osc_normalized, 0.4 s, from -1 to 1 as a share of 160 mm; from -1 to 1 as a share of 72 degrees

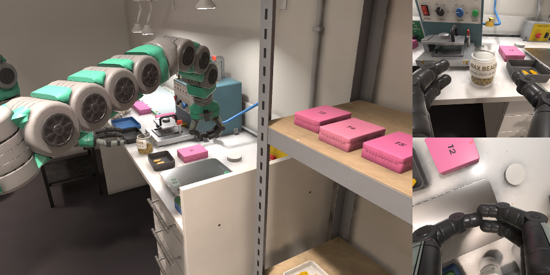R 908 -72 128, 27 16 -95, 78 -62 12, 0, tips 0 -7 129, 12 3 130, -12 5 130. L 783 272 81, 89 -43 -14, -44 -90 0, 86, tips 0 52 146, 12 -51 147, -12 -51 147. Camera 192 -751 542, 67 64 -39, 68 -73 -4

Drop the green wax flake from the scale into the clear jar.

[0.019, -0.141, -0.171, -0.010, 0.016, 0.003, 0.77, 0.000, -0.082, 0.015, 0.000, 0.081, 0.006, 0.000, 0.081, 0.007, 0.000, 0.001, 0.000, 0.000, 0.000, 0.000, -0.36, 0.000, 0.000, 0.000, 0.000, 0.000, 0.000, 0.000, 0.000, 0.000]
